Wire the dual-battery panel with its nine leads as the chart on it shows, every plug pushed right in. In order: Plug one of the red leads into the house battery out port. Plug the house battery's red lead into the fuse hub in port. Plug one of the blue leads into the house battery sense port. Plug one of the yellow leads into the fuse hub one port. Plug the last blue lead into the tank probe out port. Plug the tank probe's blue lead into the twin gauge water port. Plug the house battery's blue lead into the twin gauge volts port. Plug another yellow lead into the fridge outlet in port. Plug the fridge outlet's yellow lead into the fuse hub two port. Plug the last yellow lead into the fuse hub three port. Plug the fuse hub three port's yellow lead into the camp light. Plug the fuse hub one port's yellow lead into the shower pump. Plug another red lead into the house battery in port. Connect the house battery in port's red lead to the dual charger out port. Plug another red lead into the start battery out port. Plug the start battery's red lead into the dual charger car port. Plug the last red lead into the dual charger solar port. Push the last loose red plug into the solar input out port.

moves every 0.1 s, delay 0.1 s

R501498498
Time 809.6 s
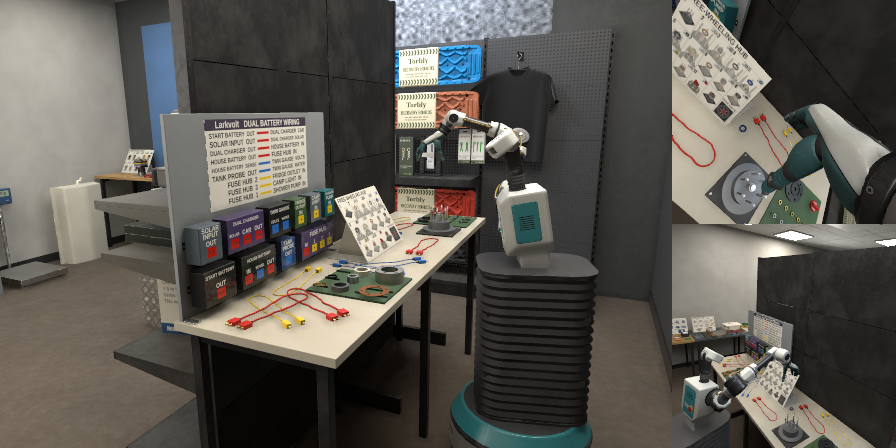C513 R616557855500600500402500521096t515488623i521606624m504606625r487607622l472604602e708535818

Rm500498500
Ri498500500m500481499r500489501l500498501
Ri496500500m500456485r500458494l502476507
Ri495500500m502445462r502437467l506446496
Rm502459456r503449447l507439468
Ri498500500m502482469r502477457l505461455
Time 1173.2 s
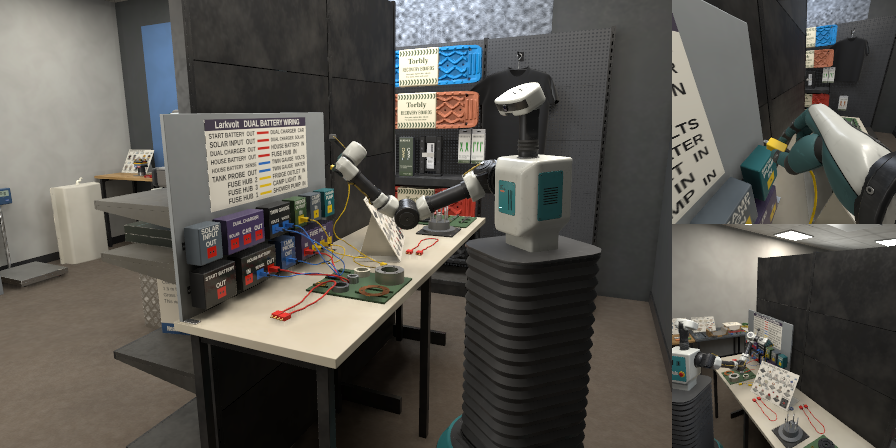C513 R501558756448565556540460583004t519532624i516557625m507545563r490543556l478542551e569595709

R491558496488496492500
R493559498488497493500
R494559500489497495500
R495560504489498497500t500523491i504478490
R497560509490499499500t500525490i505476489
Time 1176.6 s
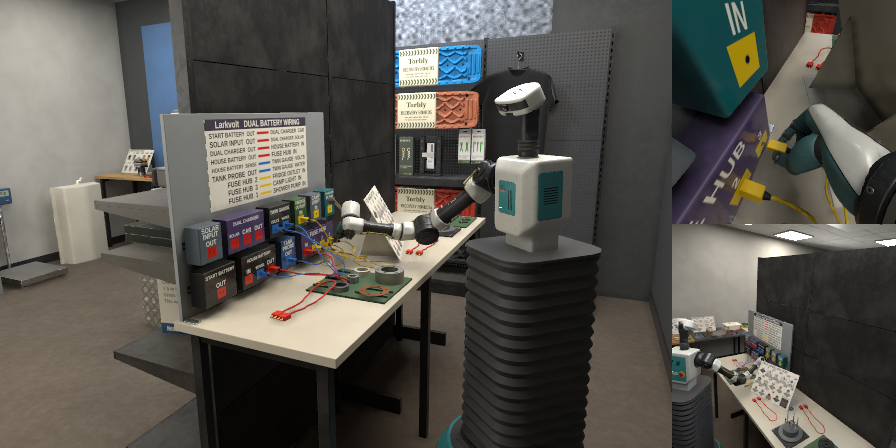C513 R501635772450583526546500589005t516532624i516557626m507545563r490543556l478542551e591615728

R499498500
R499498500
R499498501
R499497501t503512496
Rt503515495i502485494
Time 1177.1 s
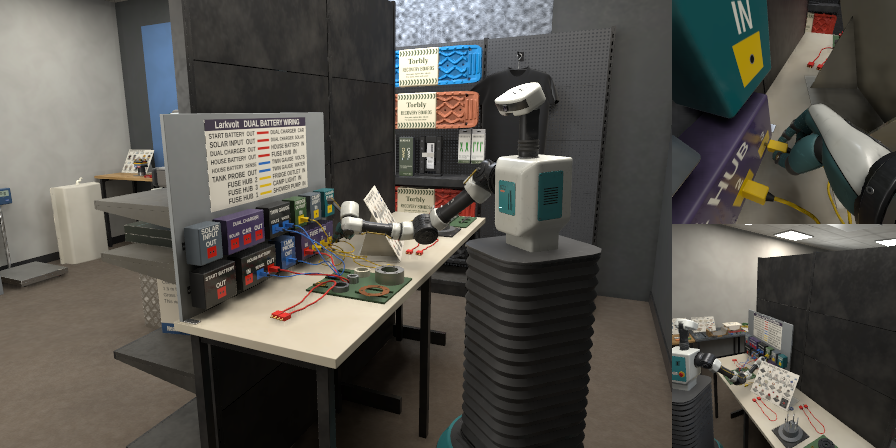C513 R500636773450583526546500589005t515532624i516558626m507545563r490543556l478542551e590614727

Rt504518494i503482493
Rt504520493i504480491
Rt504522492i504477490
R499498499501500501500t505529488i505471486
R497498497502501504500i503470484
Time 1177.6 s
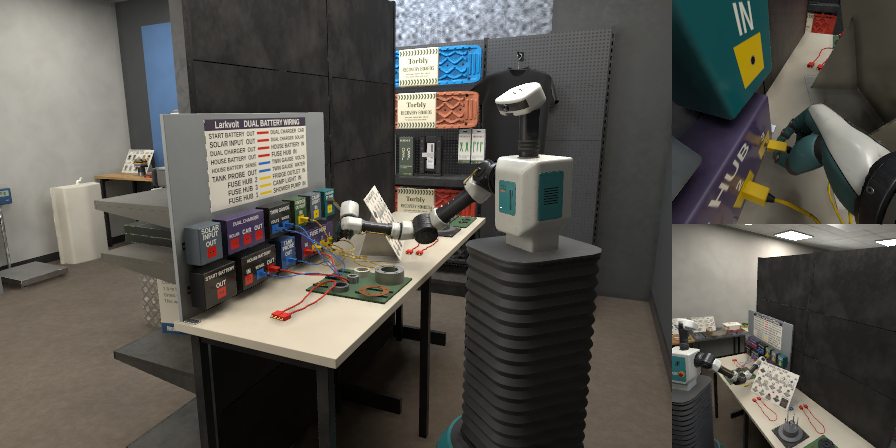C513 R500635773450583526547500588004t516533624i519558626m507545563r490543556l478542551e590614727

R497499496502502504500
R497500498i506470485
R497500500
R496498502500500501500
R496496501
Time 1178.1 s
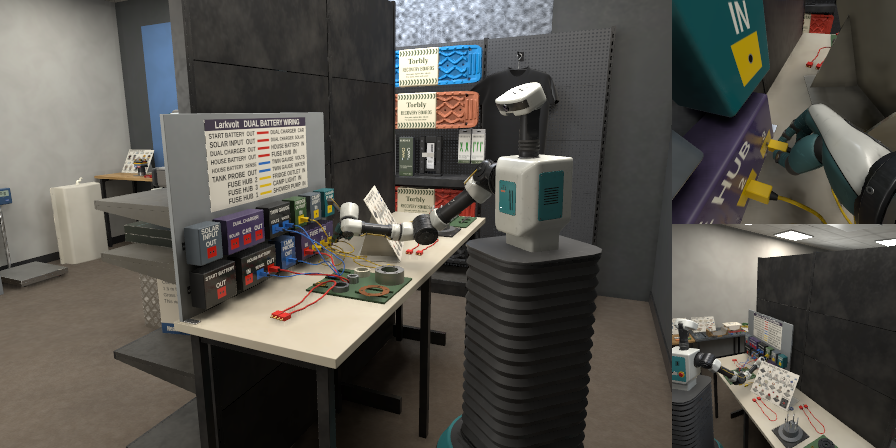C513 R499636773448581529548500588003t516533624i516557626m507545563r490543556l478542551e589615726

R495495500
R494496499t506529488
R494498499
R493500500
R493501501
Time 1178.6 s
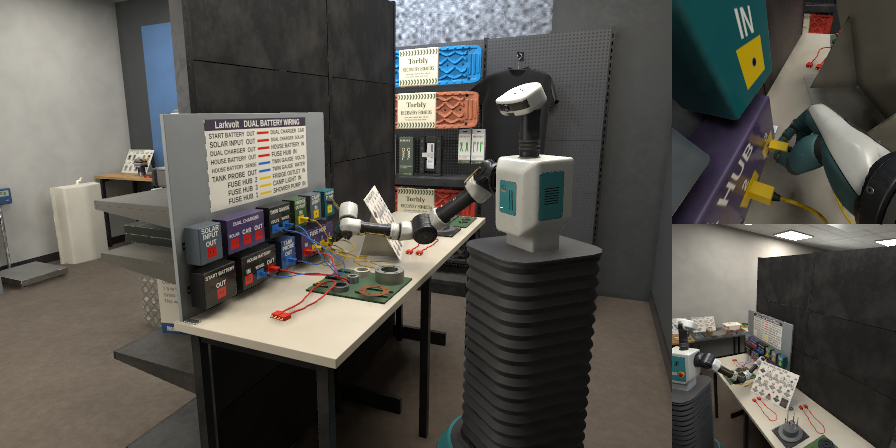C513 R499635773449581529549500587003t514534624i516558626m507545563r490543556l478542551e588614725

hold
R494499501
hold
hold
R496497499t507528488
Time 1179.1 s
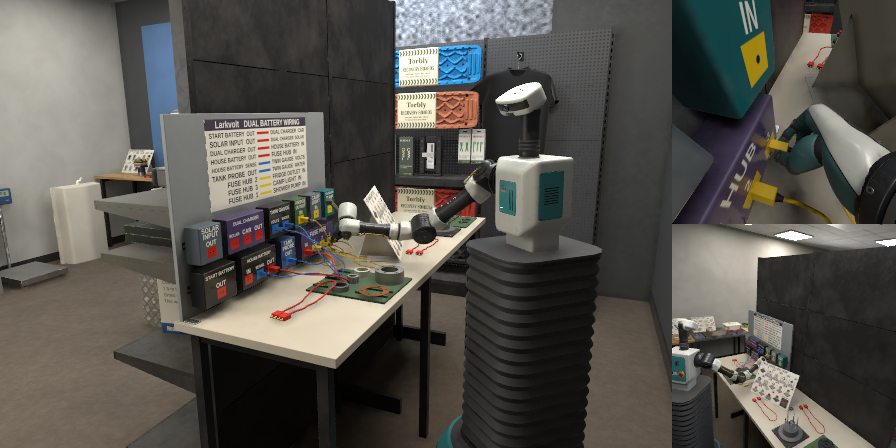C513 R498636773448581529549500587003t515534624i516558626m507545563r490543556l478542551e588614724

R497497499t506521492i505476490
R500497500t502507498i501492497
R503498500t500499500i500501500
Rt500497500i500503500
R503498499t500496500i499505500
Rt500491500i499510499m500498503r500498504l500498504
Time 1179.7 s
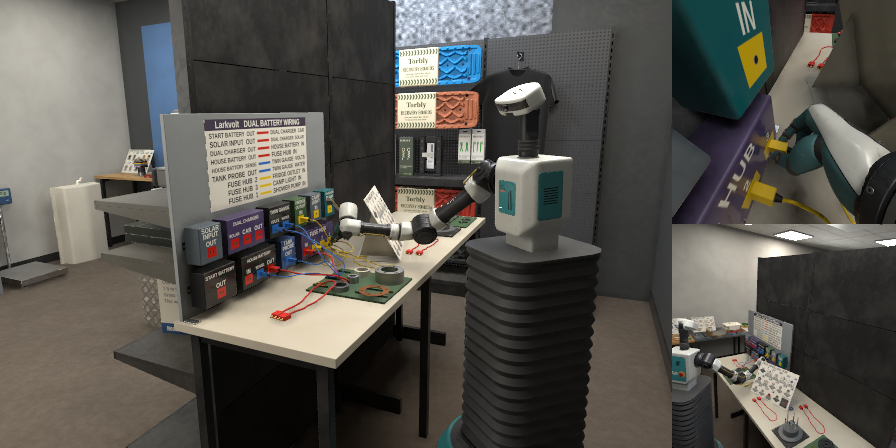C513 R498636773448580529548500588006t515531624i515560626m507545563r490543556l478542551e589614726

Rt500493500i499508499m500499504r500499503l500499503
Rt500497500i500504499m500500506r500498507l501498506
Rm500500504r500499504l500500503
Ri500499500m500498505r500500504l500500503
Rm499498504r500500502l500500502
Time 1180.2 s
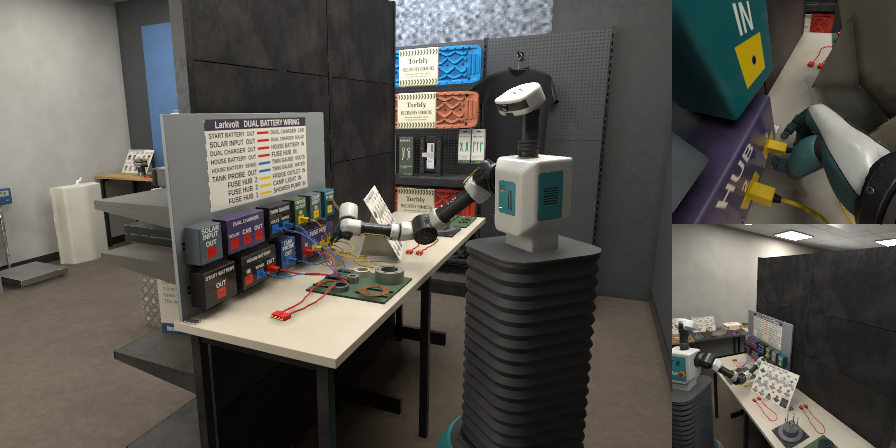C513 R498636773448580529548500588017t514525624i515569625m507544568r490541562l478540556e589614726

Rr500500502
R504497498t501503500i501498500m500501502r500499502l501499502
R509495495t501500500i501500500m500501502r500499502
R514491492i500501500
R518485490i499501500
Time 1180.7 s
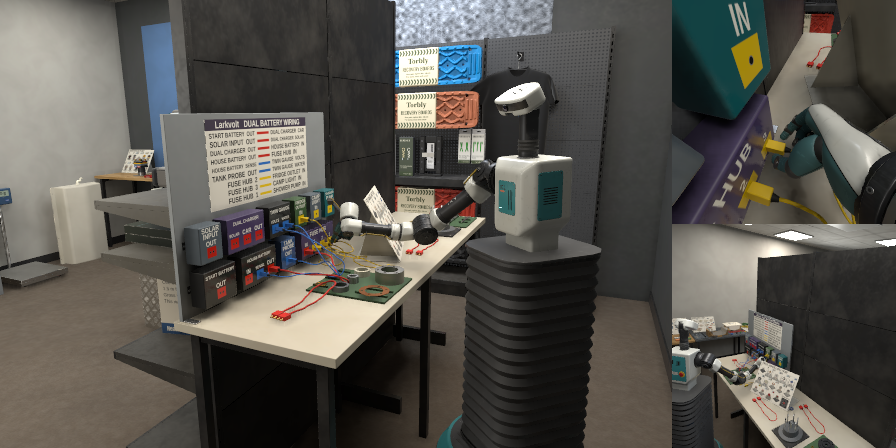C513 R499635773448580529548500588014t515526624i516568625m506543573r490540565l479539559e590615726

R520480490
R521476490
R516475485498499502500
R508475476496498506500
R496477464492496511500
